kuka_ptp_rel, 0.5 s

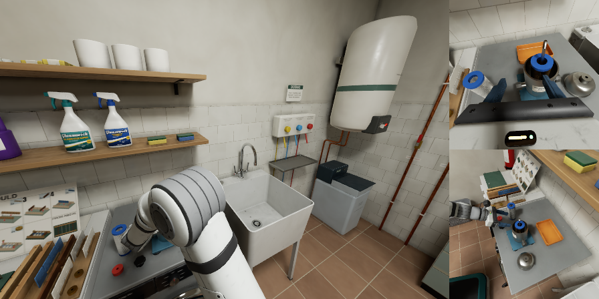R joints -40 26 114 -108 31 -47, 613 320 180, 84 6 -54, 7 -100 0, 78. Torso joints 498. Camera 14 127 721, 91 -23 -33, -25 -97 0

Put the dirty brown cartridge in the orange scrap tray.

PTP_REL {A1 5.07, A2 -2.66, A3 -1.22, A4 1.39, A5 -2.88, A6 -4.57}
